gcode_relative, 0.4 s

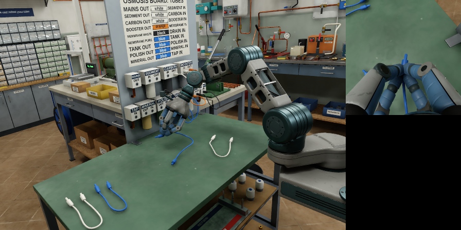R 636 239 98, 20 60 -77, 35 -78 -52, 2, tips 0 -8 160, 11 0 160, 0 13 157, -13 0 157. Base. Camera -134 903 538, 69 -64 -34, -70 -71 -8

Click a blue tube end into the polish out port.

G91 G1 X11.5 Y-54.2 Z31.4 A-2.3 B-1.2 C-26.9 S0.0
